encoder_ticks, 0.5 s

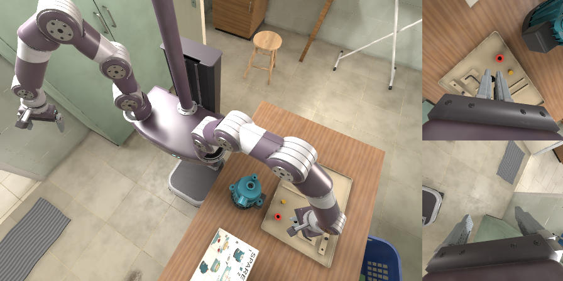R joints 43 -9 20 122 0 21 99, 323 -430 354, 32 -29 -90, 54 -73 42, 94. L joints 82 37 28 76 2 45 47, 128 614 164, 1 -11 -99, -76 -65 6, 12. Torso joints 749. Base. Camera 325 367 1004, -37 -24 -89, -49 87 -3
2534,1951,2278,3438,2052,2284,3177,94,2979,2472,2364,2909,2075,2563,2582,12,749,0,0,2048

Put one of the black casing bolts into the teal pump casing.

2535,1951,2278,3438,2053,2285,3175,94,2956,2360,2388,3030,2038,2622,2232,0,749,0,0,2048
